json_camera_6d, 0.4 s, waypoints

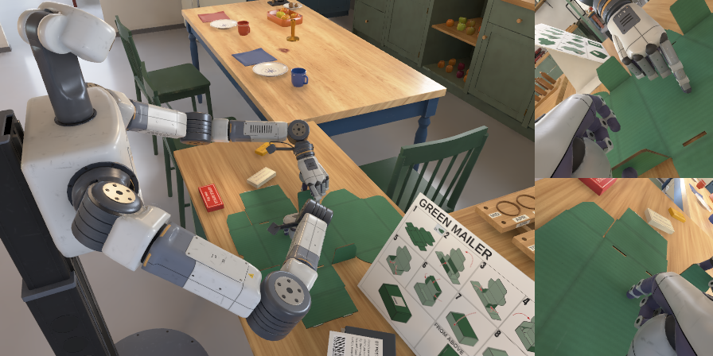R 75 194 1250, 3 80 60, -31 -57 76, 70, tips 15 -12 123, 15 103 124, 6 43 74, -10 40 66, -21 39 60. L 136 74 1352, 9 90 43, -34 -38 86, 29, tips 16 -16 107, 16 -77 108, 6 -44 74, -10 -40 66, -22 -39 60. Base. Camera 1700, -2 -80 -60
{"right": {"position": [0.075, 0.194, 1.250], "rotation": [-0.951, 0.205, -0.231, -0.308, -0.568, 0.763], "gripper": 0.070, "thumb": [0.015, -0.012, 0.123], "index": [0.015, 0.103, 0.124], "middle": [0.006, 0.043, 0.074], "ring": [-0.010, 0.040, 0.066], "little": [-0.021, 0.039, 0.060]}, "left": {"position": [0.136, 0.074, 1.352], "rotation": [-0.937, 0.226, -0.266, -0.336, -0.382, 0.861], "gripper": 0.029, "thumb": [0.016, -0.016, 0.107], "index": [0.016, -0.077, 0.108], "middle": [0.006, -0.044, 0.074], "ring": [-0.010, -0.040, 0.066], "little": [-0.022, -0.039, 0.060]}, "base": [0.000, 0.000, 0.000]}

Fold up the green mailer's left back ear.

{"right": {"position": [0.075, 0.206, 1.253], "rotation": [-0.950, 0.202, -0.238, -0.311, -0.543, 0.780], "gripper": 0.056, "thumb": [0.015, -0.008, 0.123], "index": [0.016, 0.092, 0.127], "middle": [0.006, 0.044, 0.075], "ring": [-0.010, 0.041, 0.067], "little": [-0.021, 0.039, 0.060]}, "left": {"position": [0.156, 0.112, 1.319], "rotation": [-0.937, 0.222, -0.268, -0.337, -0.383, 0.860], "gripper": 0.028, "thumb": [0.016, -0.017, 0.106], "index": [0.016, -0.076, 0.108], "middle": [0.006, -0.044, 0.075], "ring": [-0.010, -0.040, 0.066], "little": [-0.021, -0.039, 0.060]}, "base": [0.000, -0.001, 0.000]}
